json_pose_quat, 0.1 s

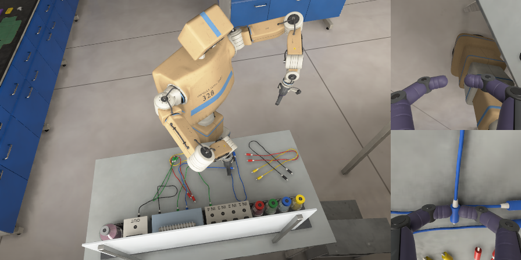R 322 -172 4, 11 8 -99, -58 81 0, 7, tips 0 -13 129, 0 11 129. L 337 295 171, -13 -3 -99, 24 -97 0, 21, tips 0 19 130, 0 -19 131. Base. Camera 636 -688 1312, -41 38 -83, 77 63 -9
{"right": {"position": [0.322, -0.172, 0.004], "rotation": [0.065, -0.304, 0.950, 0.020], "gripper": 0.007, "thumb": [0.000, -0.013, 0.129], "index": [0.000, 0.011, 0.129]}, "left": {"position": [0.337, 0.295, 0.171], "rotation": [0.009, 0.990, 0.120, -0.067], "gripper": 0.021, "thumb": [0.000, 0.019, 0.130], "index": [0.000, -0.019, 0.131]}, "base": [0.000, 0.000, 0.000]}

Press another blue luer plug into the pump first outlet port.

{"right": {"rotation": [0.065, -0.304, 0.950, 0.021], "gripper": 0.000, "thumb": [0.000, 0.006, 0.116], "index": [0.000, -0.017, 0.107]}, "left": {"gripper": 0.022, "thumb": [0.000, 0.020, 0.130]}}
